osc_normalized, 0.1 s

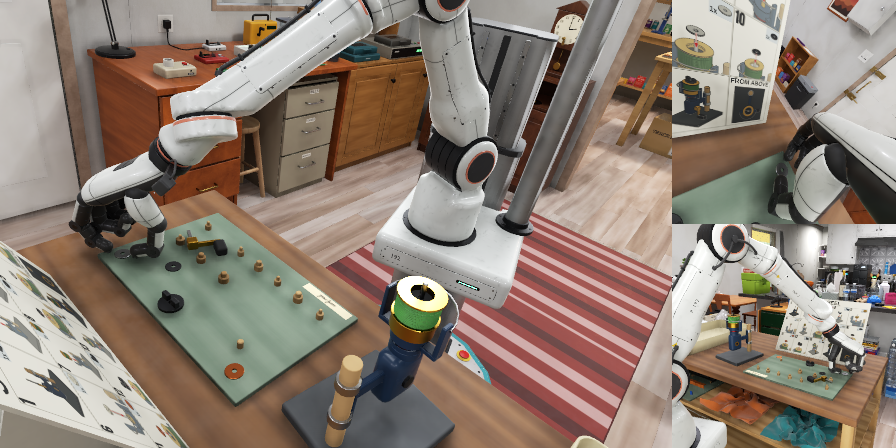R 573 -438 10, 0 0 -100, 35 -94 0, 15, tips 24 41 155, 24 92 157, 9 62 105, -14 57 94, -31 56 84. Base. Camera 1015 96 520, -79 -30 -53, -43 89 15

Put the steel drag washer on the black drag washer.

[0.000, 0.000, 0.000, 0.000, 0.000, 0.000, 0.79, 0.000, 0.000, 0.000, 0.000, 0.000, 0.000, 0.000, 0.000, 0.000, 0.000, 0.000, 0.000, 0.000, 0.000, 0.000, 0.000, 0.000, 0.000]
